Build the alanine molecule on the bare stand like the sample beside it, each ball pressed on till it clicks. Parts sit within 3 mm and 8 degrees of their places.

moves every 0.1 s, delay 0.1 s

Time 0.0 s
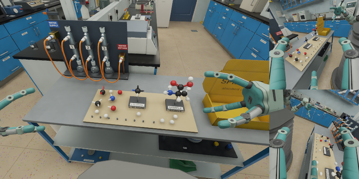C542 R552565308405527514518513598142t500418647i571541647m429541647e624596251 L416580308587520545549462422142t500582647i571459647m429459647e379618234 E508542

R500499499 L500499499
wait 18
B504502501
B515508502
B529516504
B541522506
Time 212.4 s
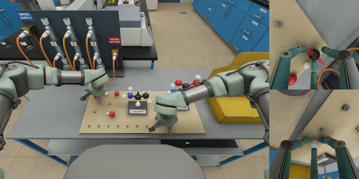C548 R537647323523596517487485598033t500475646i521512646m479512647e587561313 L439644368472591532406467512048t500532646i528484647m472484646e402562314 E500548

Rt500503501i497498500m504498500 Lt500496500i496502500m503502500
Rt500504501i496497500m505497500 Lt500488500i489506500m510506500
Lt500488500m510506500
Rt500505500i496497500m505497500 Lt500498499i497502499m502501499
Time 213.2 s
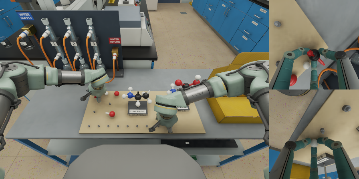C548 R538647323523596517487486598020t500482647i516509647m485508648e587561314 L439644368472591532406467512029t500522646i519489646m480488645e402562314 E500548

Rt500509495i489494494m513493493
Rt500513493i482490490m519490490
Rt500514493i481490489m520489488
Rm519490489
Ri482491490 L500498499
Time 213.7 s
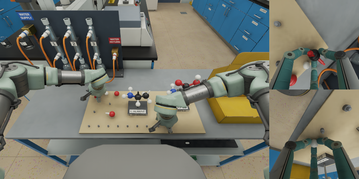C548 R538647323523596517487486598017t500483646i515508646m486507647e587561313 L439644368472591532406467512028t500522646i519489645m480489645e402562314 E500548

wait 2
R500496499 L500495499
R499491499 L501490499500501500500
R497481499499501501500 L503482498499503500500
R494470500497502502500t500509496i487494494m515493493 L507475496498506499500
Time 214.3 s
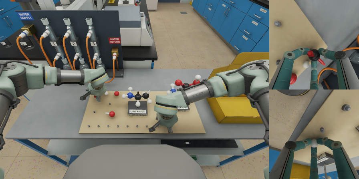C548 R537646322523596517487486598017t500483646i515508646m486507647e587560313 L439643368472591532406467513028t500522646i519489645m480489645e402561314 E500548

R490458505492505504500 L516467491496515498500
R486450512488508508500e508477498 L526463486494526497500
R483447525484510513500e511480496 L536459481492537496500
R482449537483510518500e510487496 L542457477492545495500
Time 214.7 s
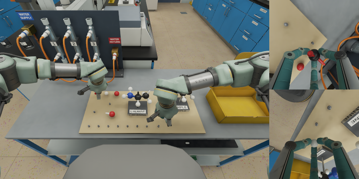C548 R534633325519598507493494600017t500483646i516508646m486508647e588553313 L445633365481593532410470532028t500522646i519489645m480489645e400555313 E500548

R482454550484509523500t500510496i485493493m515492492e507493497 L545454475494551495500
R483461558486508525500t500509496i486494493m515493492e500501500 L544453473497553495500i485510493
R485468562489506526500 L542451473501554495500
R486475560492504525500t500511495i484493492m516492491 L539451472504554496500
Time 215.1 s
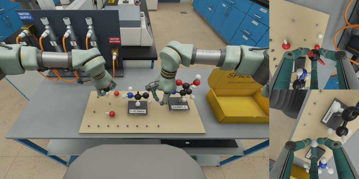C548 R527618341493599488503512599017t500483646i516508646m486508647e591549312 L461618357504595530442478578028t500522646i519489646m480489645e396545312 E500548

R486486549495503521500t500512495i483492491m518491490 L536453472507553497500
R486495536497502516500t500513493i481491489m520490488 L532456473509550498500
R488503518498502510500 L525464477509540498500e496482494
R490506506t500509496i486494493m515493492 L518473483507529499500e498486496
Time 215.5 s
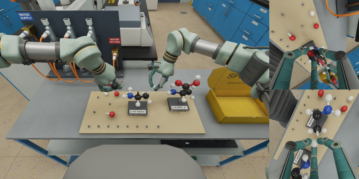C548 R522614357470593481502520598017t500484646i515508646m486508647e587553314 L473603348525592528495472596028t500522646i519489646m480489645e393537309 E500548

R494505499m514493492 L510484490504516499500
R497503498501500500500m515492492
R499500498 L501497498
L500499499500501500500
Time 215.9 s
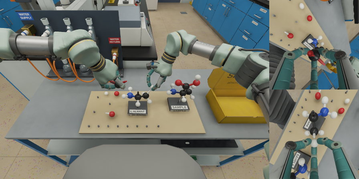C548 R520615358467593482503520598017t500483646i515508646m486508647e585555315 L477597345532591527514467593028t500522646i519489646m480489645e392533308 E500548

hold
hold
L500499498
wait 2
R499500498
R497502497 L500499499
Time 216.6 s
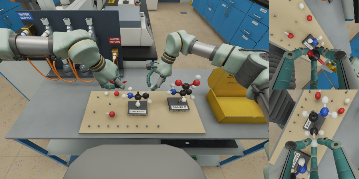C548 R520615358467593482503520598017t500483646i515508646m486508647e585555315 L477597345532591527515467593028t500522646i519489646m480489645e392533307 E500548

R496504496
R496504496 Lt500487494m515510493
R496504496
R496505496
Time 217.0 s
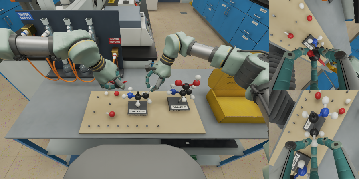C548 R518617357467593482503520598017t500483646i515508646m486508647e585556315 L477597345532591527514467593028t500522646i519489646m480489646e392533307 E500548

R496505496
R496505496
R496504496
R496504497
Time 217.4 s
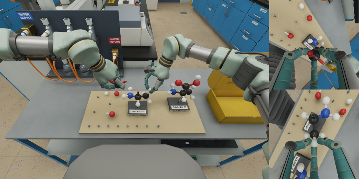C548 R517619356467593482503520598017t500483646i515508646m486508647e584557315 L477597345532591527514467593028t500522646i519489646m480489646e392533307 E500548

R500498499i485494493m516493492
Rt500510495i484494492m517492490
Li486511492
Rm517492491
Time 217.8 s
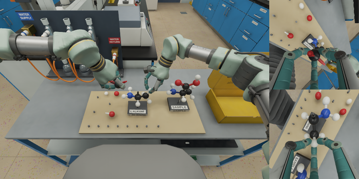C548 R517619356467593482503520598017t500484646i515509646m486508647e584558315 L477597345532591527514467593028t500522646i519489646m480489646e392533307 E500548

hold
hold
R499500498
R498502497t500516492i477489486m525488484
R496504496t500521488i471485480m531485478
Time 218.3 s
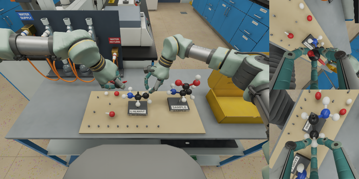C548 R517619356467593482503520598017t500484646i515509646m486508647e584558315 L477597345532591527514467593028t500522646i519490646m480489646e392533307 E500548

R495506496t500523487i470484478m533484475
R494507495t500525485i467482474m536482471
R494508495t500526484i466481473m537481469
Rm537481470
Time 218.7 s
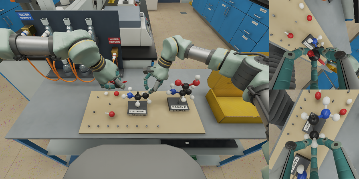C548 R516620356467593483503519598016t500485645i514509646m486508646e583558315 L477597345532591527514467593028t500522646i519490646m480489646e391533308 E500548

R494507496
Rt500526483i467480473m535480471
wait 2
R496504497
R498501498
R500498499
R501497499
